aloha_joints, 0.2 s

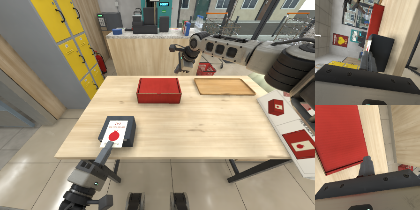R joints 94 20 -97 53 93 -55 -60, 688 -112 148, 48 26 -84, 87 0 50, 0. L joints 30 65 -114 139 -85 -83 20, 282 167 75, 97 -26 0, 0 0 -100, 0. Torso joints 363. Base. Head 0 45. Camera 121 0 439, 71 0 -71, 0 -100 0
[0.522, 1.137, -1.998, 2.422, -1.483, -1.446, 0.344, 0.00, 1.637, 0.349, -1.694, 0.932, 1.620, -0.953, -1.043, 0.00, 0.363, 0.000, 0.000, 0.000, -0.001, 0.787]

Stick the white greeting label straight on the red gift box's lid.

[0.524, 1.146, -1.996, 2.440, -1.476, -1.441, 0.334, 0.00, 1.637, 0.349, -1.694, 0.931, 1.621, -0.953, -1.043, 0.00, 0.363, 0.000, 0.000, 0.000, -0.002, 0.787]
